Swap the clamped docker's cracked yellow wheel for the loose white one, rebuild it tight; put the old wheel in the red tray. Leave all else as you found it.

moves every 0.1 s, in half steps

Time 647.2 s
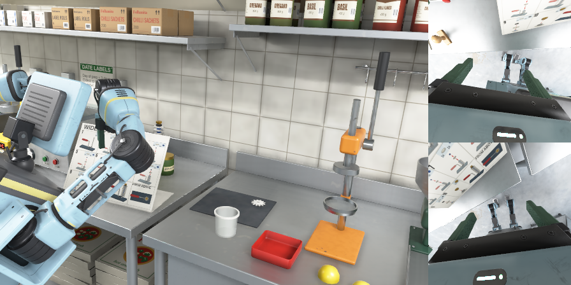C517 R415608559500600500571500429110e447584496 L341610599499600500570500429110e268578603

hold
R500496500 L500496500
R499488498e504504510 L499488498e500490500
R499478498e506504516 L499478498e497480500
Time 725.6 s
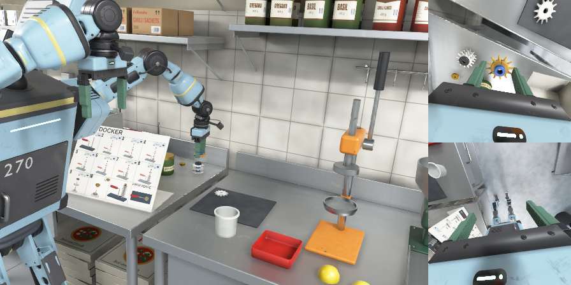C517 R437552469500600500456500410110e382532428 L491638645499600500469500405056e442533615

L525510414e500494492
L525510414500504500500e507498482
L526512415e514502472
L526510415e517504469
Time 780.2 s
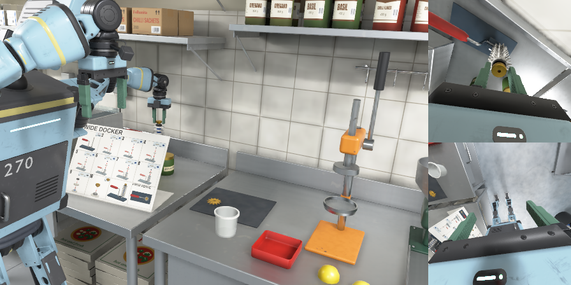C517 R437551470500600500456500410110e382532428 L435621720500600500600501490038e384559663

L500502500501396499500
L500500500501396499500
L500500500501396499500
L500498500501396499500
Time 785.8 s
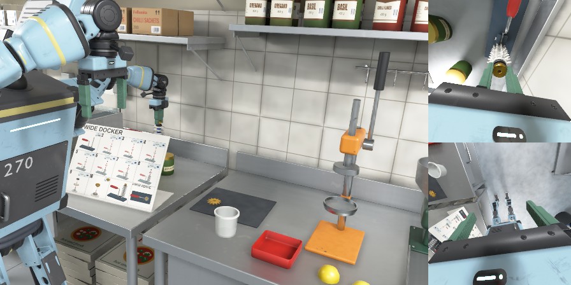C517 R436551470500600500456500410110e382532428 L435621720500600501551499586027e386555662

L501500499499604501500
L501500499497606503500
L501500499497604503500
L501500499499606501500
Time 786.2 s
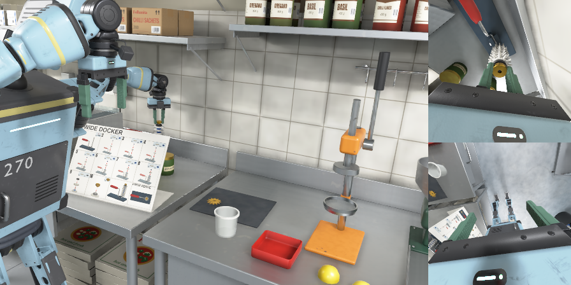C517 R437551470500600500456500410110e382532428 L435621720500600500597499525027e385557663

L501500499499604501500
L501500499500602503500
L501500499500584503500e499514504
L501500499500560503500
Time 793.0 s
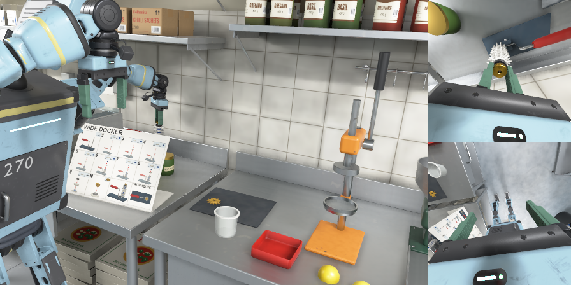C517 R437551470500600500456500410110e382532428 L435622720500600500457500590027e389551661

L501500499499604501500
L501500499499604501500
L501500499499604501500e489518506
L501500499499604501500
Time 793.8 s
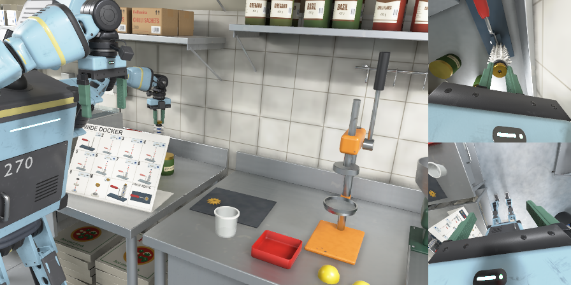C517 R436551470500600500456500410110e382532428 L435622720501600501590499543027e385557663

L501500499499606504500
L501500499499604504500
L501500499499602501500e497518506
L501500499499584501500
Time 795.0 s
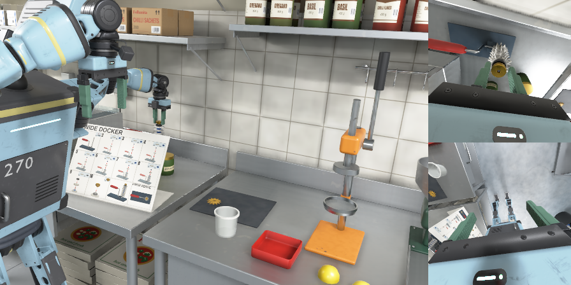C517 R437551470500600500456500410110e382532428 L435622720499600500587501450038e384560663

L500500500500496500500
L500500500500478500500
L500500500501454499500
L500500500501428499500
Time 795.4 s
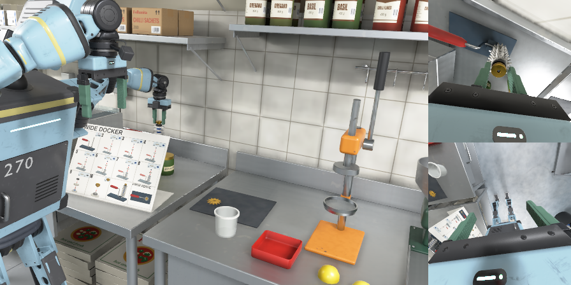C517 R437551470500600500456500410110e382532428 L435622720500600501596500473038e384560663

L499500501501406499500
L500500500501398499500
L500500500500396500500
L500500500501396499500e504494499
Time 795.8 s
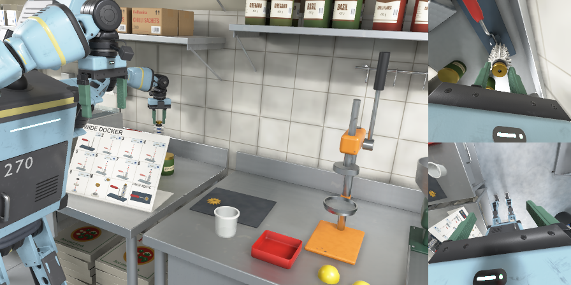C517 R437551470500600500456500410110e382532428 L435622720499600500588501547038e385557663

L500500500501396499500
L500500500500396497500
L499500501501394499500
L500500500501394499500
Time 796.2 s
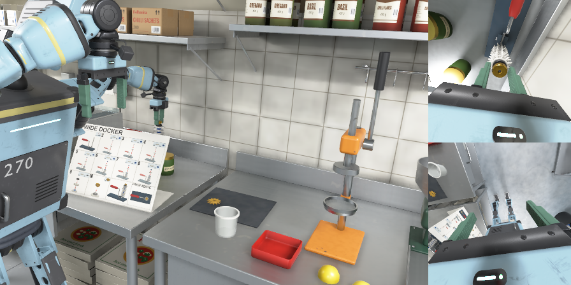C517 R437551470500600500456500410110e382532428 L435622720500600500529500596038e386555662

L500500500501396499500
L500500500501396499500
L500498500501394499500
L500498500501394499500e506490497
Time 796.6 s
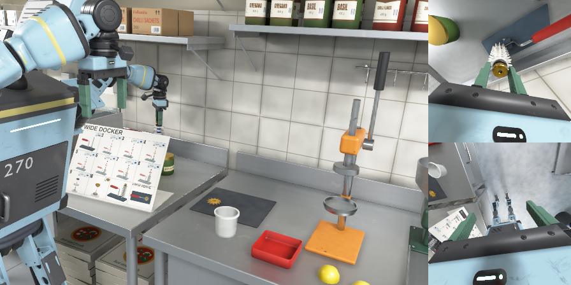C517 R437551470500600500456500410110e382532428 L435622720500600501453499588038e389552661

L500500500501396499500
L500500500501396499500
L500500500500394500500
L500500500500396500500
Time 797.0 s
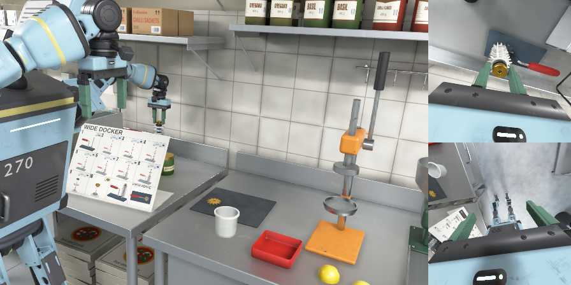C517 R437551470500600500456500410110e382532428 L435622720500600500404499529038e391550660

L500500500501400499500
L500500500501416499500
L499500501500440500500
L500500500500468500500
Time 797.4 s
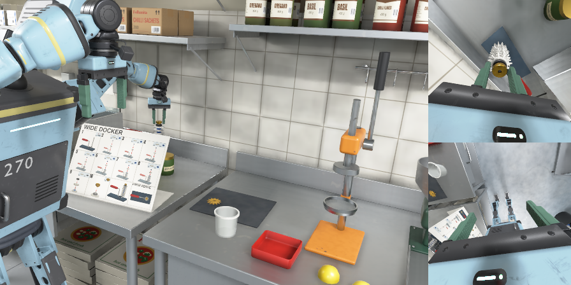C517 R437551470500600500456500410110e382532428 L435622720499600500403500475038e394548658

hold
hold
L500500500500500500462
hold
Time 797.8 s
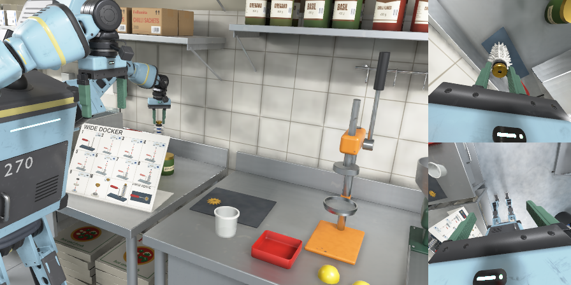C517 R437551470500600500456500410110e382532428 L435622720500600500404500473029e394547658

hold
hold
L500500500500506500500
L500500500500526500500
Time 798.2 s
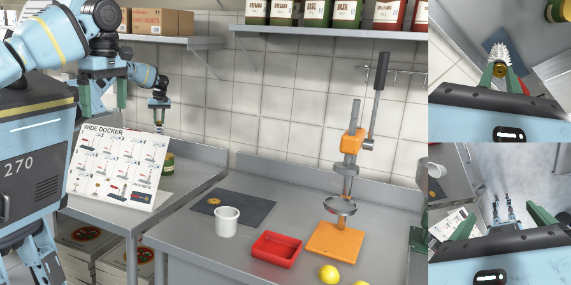C517 R437551470500600500456500410110e382532428 L435622720500600500403500477027e394547658

L500500500500550500500
L500500500500578500500
L500500500499600501500
L500500500499608501500e483520511
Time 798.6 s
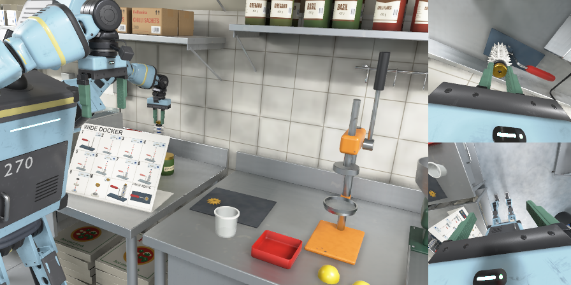C517 R437551470500600500456500410110e382532428 L435622720500600501407500538027e391549659

L500500500499612501500
L501500501499610501500
L503500500499610501500
L503500500499610501500
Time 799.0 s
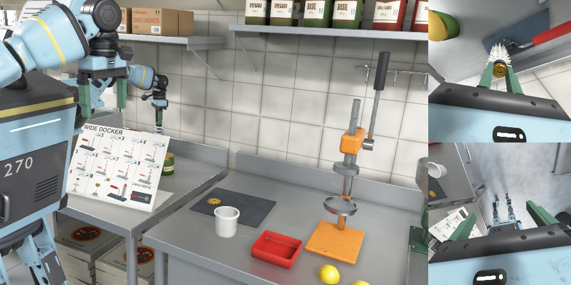C517 R436551470500600500456500410110e382532428 L435622720500600500465500594027e388552661

L503500500499610501500
L501500499499610501500
L501500499499612501500
L501500499499612501500
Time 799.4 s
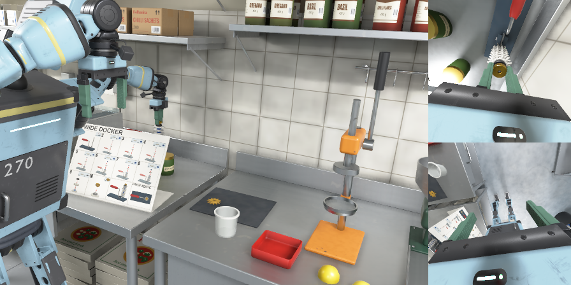C517 R437551470500600500456500410110e382532428 L435622720500600501546499589027e386555662

L503500497499610501500e491518506
L503500497499610501500
L503500497499610501500
L503500497497612503500
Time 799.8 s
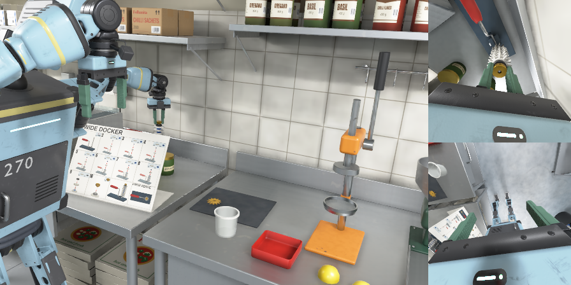C517 R436551470500600500456500410110e382532428 L435622720501600501593499536027e384558663

L503500497497608503500
L503500497499590501500
L501500499500570503500
L501500499500542500500
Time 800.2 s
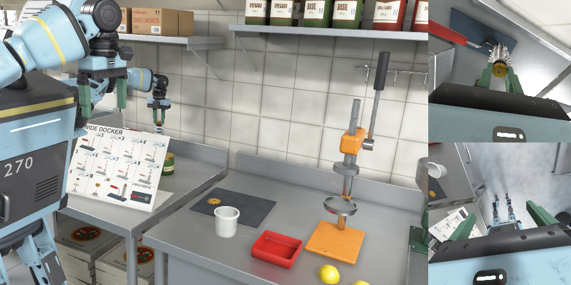C517 R437551470500600500456500410110e382532428 L435622720500600501595501469030e384559663

L501500499500516500500
hold
hold
L503500500500502500517
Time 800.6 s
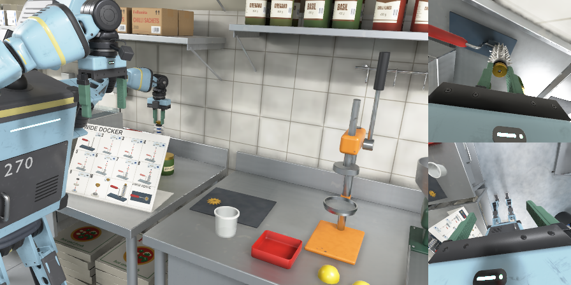C517 R437551470500600500456500410110e382532428 L435622720500600501594500467030e384559663

hold
hold
hold
hold
L500492500
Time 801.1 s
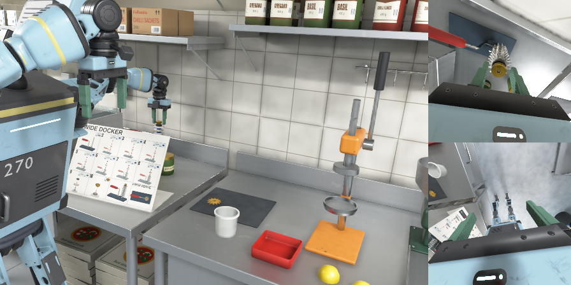C517 R437551470500600500456500410110e382532428 L435622720500600501594500466046e384559663

L499480499
L500462494
L504452484500498500500e492484497
L513466456500492500500
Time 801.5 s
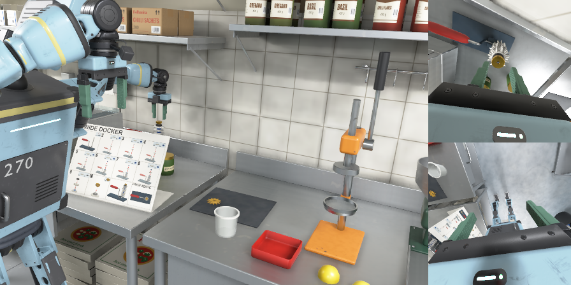C517 R437551470500600500456500410110e382532428 L436613718500600501594500467046e383557663

L520486429500486500500
L525496414499484499500
L526498413499482499500
L525500420499484499500
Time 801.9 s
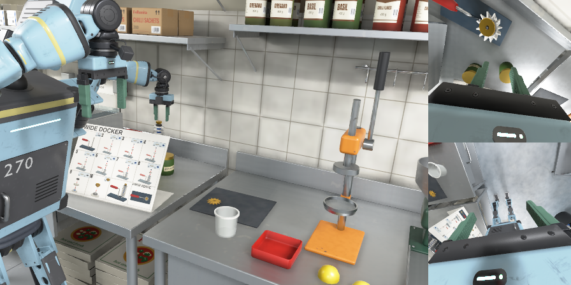C517 R437551470500600500456500410110e382532428 L441612699500600501598500479046e376550661

L520502429499486499500
L516500451497490500500
L509500472
L504502487500498500500
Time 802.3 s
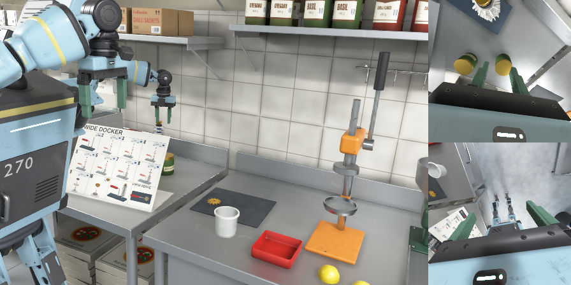C517 R437551470500600500456500410110e382532428 L444613690500600500599500485046e374547659

L501500496
hold
hold
hold
B505498500
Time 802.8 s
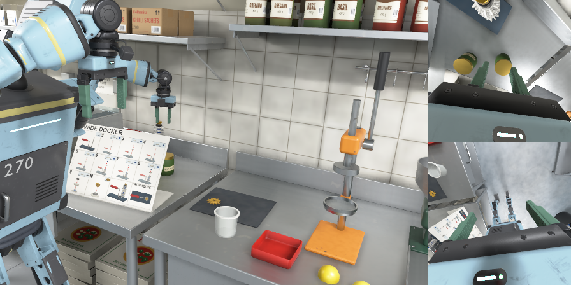C517 R437551470500600500456500410110e382532428 L444612690500600500599500485046e374547659

B515494500
B526490500
B536487500
B544484499
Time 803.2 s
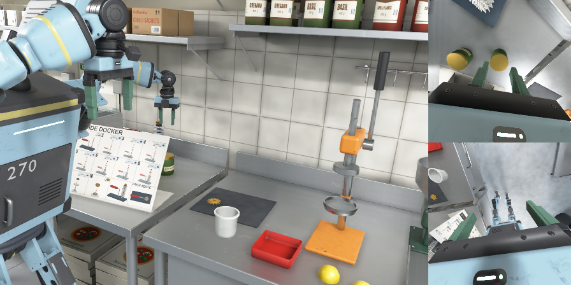C517 R443551462500600500456500410110e389532421 L451613682500600500599500485046e381547652

B551481499
B557479499
B561477500
B562477500
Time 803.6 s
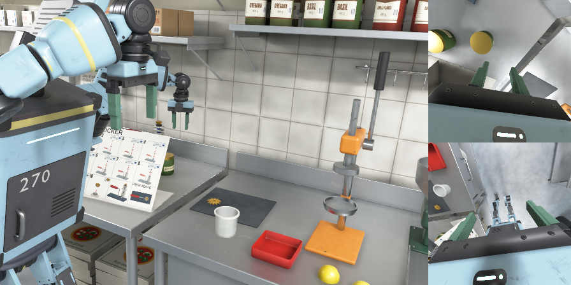C517 R461551443500600500456500410110e406532402 L469613664500600500599500485046e399547633

B563477500
B560477499
B556479499
B551481499
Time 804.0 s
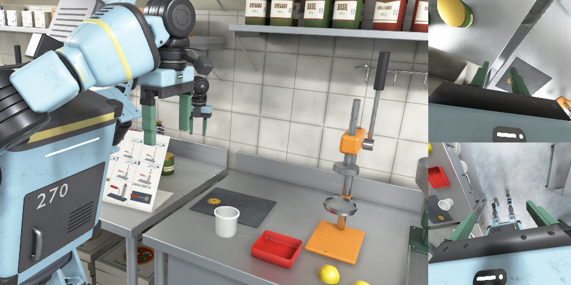C517 R481552422500600500456500410110e426532382 L489612643500600500599500484046e419547613

B545483500
B536487500
B526490500
L496502504 B516494500
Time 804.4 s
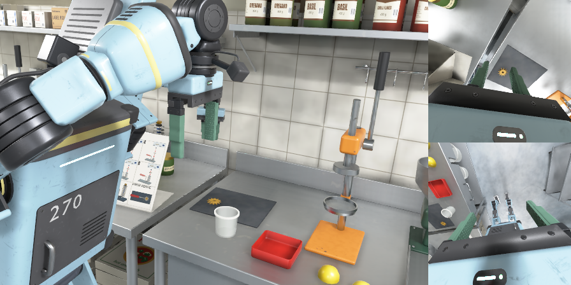C517 R493552409499600500456500410110e438532369 L501612630500600501599500484046e431547600

hold
hold
hold
hold
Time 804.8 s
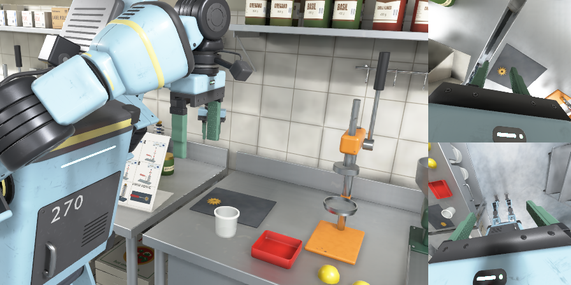C517 R493551409500600500456500410110e439532368 L502613629500600500599500485046e432547599

hold
hold
hold
hold
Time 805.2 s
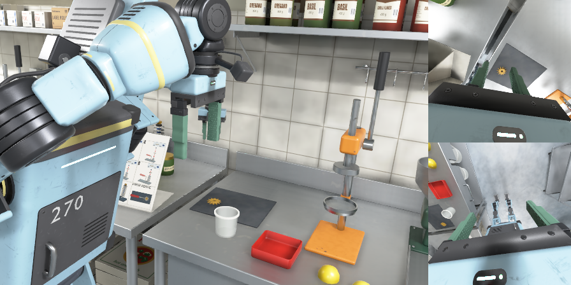C517 R494551409500600500456500410110e439532368 L502613629500600500599500484046e432547599

L500508492500498500528
L503518477500496500500
L506536460500490500500
L509550443500486500500
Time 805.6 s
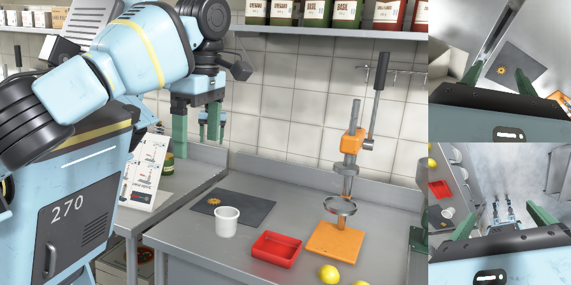C517 R494551409500600500456500410110e439532368 L502617624500600500599500488074e432547599

L509560432500484500500
L510566425500484500500
L510570419499482499500
L512570421499482499500
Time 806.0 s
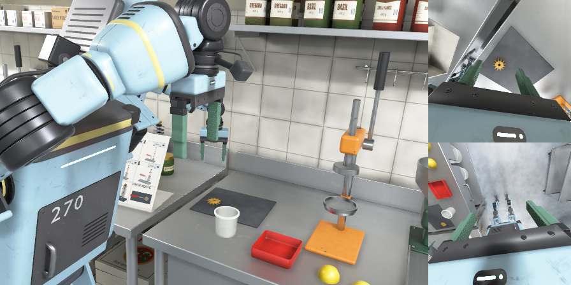C517 R494551409500600500456500410110e439532368 L505631609500600500600500501074e434547599

L509572427500482500500
L507574436500484500500e537518506
L504580456499490499500e537528509
L504582479499494499500e538530507
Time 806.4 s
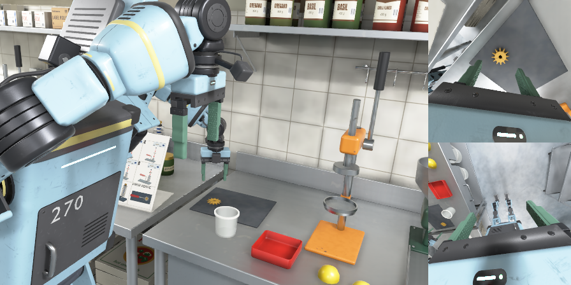C517 R494551409500600500456500410110e439532368 L506647595500600500599500512074e442550600

L501568493500496500500
L499548499
L500530500
L500520500
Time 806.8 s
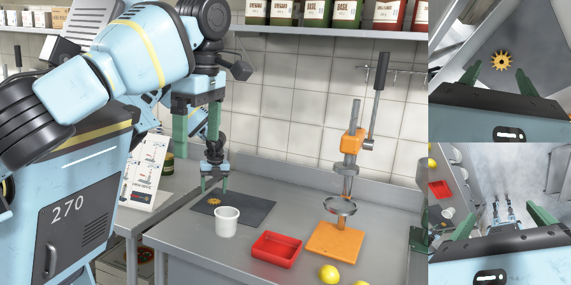C517 R494551409500600500456500410110e439532368 L506659594500600500599500514074e448554601

L500510500
L499504501
hold
L500500500
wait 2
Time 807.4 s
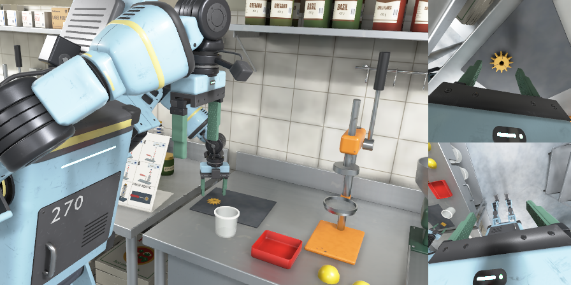C517 R494551409500600500456500410110e439532368 L506660594500600500599500514074e449555601

L503514500
L504526501500498500500
L506530503
L504528501
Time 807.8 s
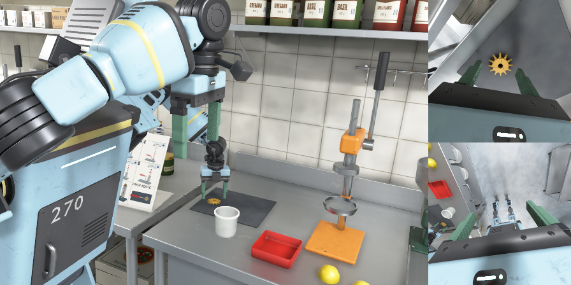C517 R494551409500600500456500410110e439532368 L507665595500600500599500515074e451557601

L503524500
L500520500
hold
hold
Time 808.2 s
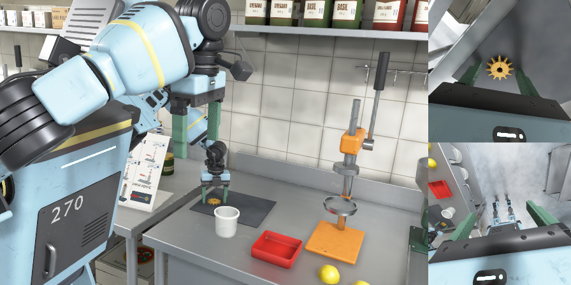C517 R494551409500600500456500410110e439532368 L507669595500600500599500515074e454559601

L500502500
hold
L500502500500500500460
L500502500500500500460
L500502500500500500460
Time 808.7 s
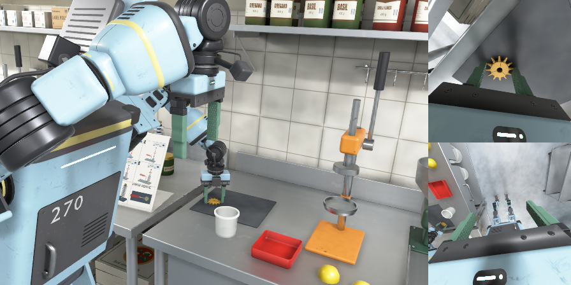C517 R493551409500600500456500410110e439532368 L507669595500600500599500515056e454559601

L501502501500500500460
L500502500500500500490
L500502500500500500490
L500502500500500500490
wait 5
L500490500
L500474500
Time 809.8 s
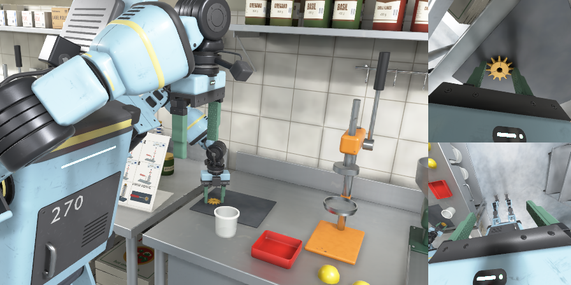C517 R494551409500600500456500410110e439532368 L507668595500600500599500515056e453559601

L500446500e467480501
L501422499e458474500
L504412496
L507414487
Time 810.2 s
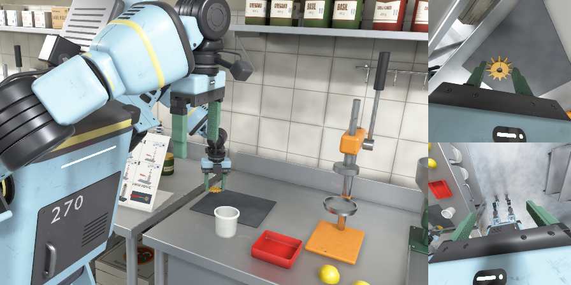C517 R493551409500600500456500410110e439532368 L507653594500600500599500515056e446553600

L516426473
L526444458
L536466439
L544484425
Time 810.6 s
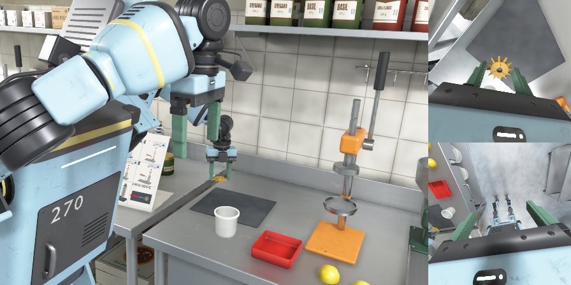C517 R493551409500600500456500410110e439532368 L513640585500600500599500515056e446550599

L550494414e555532502
L554498410e565544500
L556500408e568548498
L554502407499500499500e574556492
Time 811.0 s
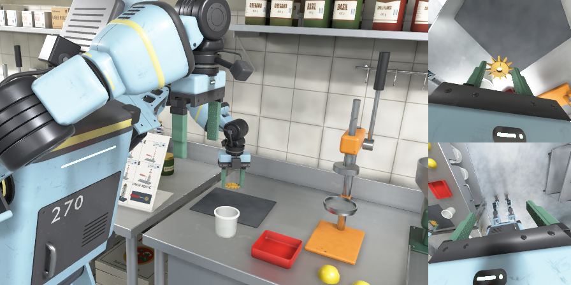C517 R494551409500600500456500410110e439532368 L524639566499600500599500515056e460558599

L554502407
L554500410
L553502408
L554500407
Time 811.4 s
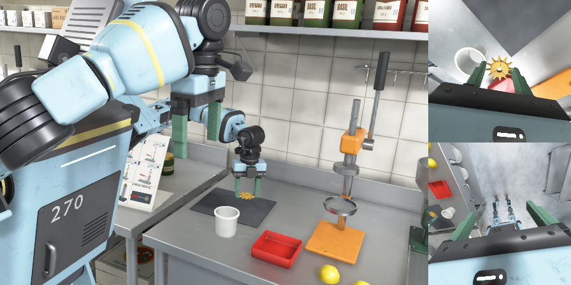C517 R494551409500600500456500410110e439532368 L534640549500600500599500515056e476574595

L554500407
L551500407
L551500407
L551500410
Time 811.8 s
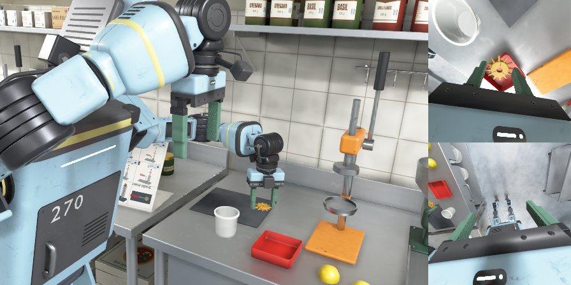C517 R494551409500600500456500410110e439532368 L547639527500600500599500515056e493590582

L550506414
L543516424
L527538451
L511554480
